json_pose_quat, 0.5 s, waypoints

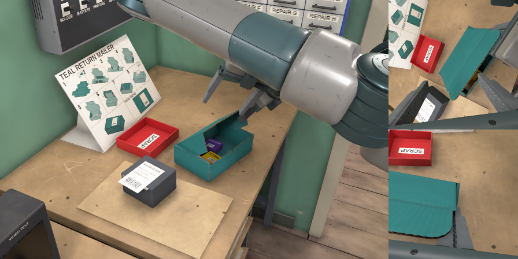R 591 -87 123, 56 9 -82, 16 -99 0, 2. L 540 58 252, 48 7 -87, -57 -73 -37, 105. Base. Camera -111 738 794, 63 -54 -56, -65 -76 2
{"right": {"position": [0.591, -0.087, 0.123], "rotation": [0.023, -0.951, -0.074, -0.298], "gripper": 0.002}, "left": {"position": [0.540, 0.058, 0.252], "rotation": [0.123, -0.905, 0.344, -0.218], "gripper": 0.105}, "base": [0.000, 0.000, 0.000]}

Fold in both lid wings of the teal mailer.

{"right": {"position": [0.590, -0.088, 0.120], "rotation": [0.022, -0.953, -0.072, -0.292], "gripper": 0.000}, "left": {"position": [0.546, 0.064, 0.249], "rotation": [0.120, -0.902, 0.352, -0.219]}}
